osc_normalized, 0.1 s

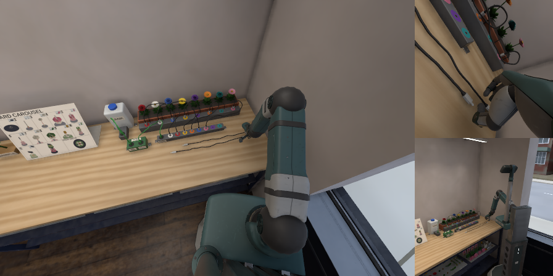R 634 17 38, 12 -27 -95, 92 40 0, 11, tips 18 29 106, 18 66 108, 6 43 74. Base. Head 10 57. Camera 9 185 893, 53 9 -84, 17 -99 0

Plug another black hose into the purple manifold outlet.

[-0.011, 0.035, -0.048, 0.000, 0.000, 0.013, 0.77, 0.000, 0.000, 0.000, 0.000, 0.000, 0.000, 0.000, 0.000, 0.000, 0.000, 0.000, 0.000, 0.000, 0.000]
